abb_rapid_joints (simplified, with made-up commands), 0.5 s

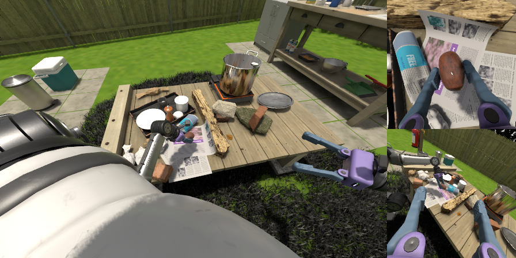R joints 15 25 -8 113 -82 78 -61, 434 -114 370, 8 97 -22, 99 -5 13, 100. L joints -7 -3 19 112 22 -75 141, 442 311 104, 56 -20 -80, -33 -94 0, 47. Torso joints 28. Camera 104 42 693, 53 35 -77, 55 -83 0
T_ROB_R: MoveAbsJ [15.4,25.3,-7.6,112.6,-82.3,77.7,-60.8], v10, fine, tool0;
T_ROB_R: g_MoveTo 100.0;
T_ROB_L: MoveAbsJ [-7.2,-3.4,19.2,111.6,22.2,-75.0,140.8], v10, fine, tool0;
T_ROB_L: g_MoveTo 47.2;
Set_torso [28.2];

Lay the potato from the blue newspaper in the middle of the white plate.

T_ROB_L: MoveAbsJ [-1.7,0.3,30.1,111.6,21.0,-78.8,148.8], v300, fine, tool0;
T_ROB_L: g_MoveTo 44.4;
